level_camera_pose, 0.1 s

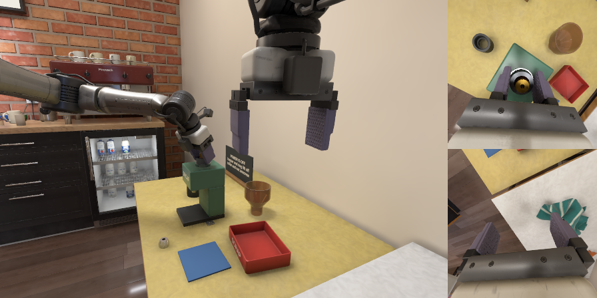R 72 51 272, 0 100 3, 98 -1 20, 94. L -61 175 657, 33 87 38, 74 0 -67, 41. Camera 375, 0 23 97, 100 -1 0
R518513318500600503598499520094 L485544414533587538574500433041

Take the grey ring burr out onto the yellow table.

L485543414533587538574500433001
